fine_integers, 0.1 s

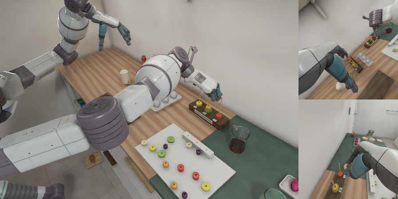R 1041 -81 191, 44 11 -89, 24 -97 0, 9, tips 22 38 153, 24 78 154, 9 56 79. L 689 274 398, 0 0 -100, -100 0 0, 119, tips 22 14 152, 30 -130 154, 6 -130 154. Base. Camera 584 -700 756, 19 78 -60, 94 -32 -11
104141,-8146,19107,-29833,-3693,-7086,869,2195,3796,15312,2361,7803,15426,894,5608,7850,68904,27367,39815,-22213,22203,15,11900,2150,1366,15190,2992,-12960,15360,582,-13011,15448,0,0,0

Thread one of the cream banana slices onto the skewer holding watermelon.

105662,-8383,20004,-29818,-3733,-7288,0,2569,6309,14454,2745,5495,14564,895,5619,7854,68896,27371,39813,-22218,22212,2,11900,2150,1366,15190,2991,-12960,15360,582,-13011,15448,10,2,-1
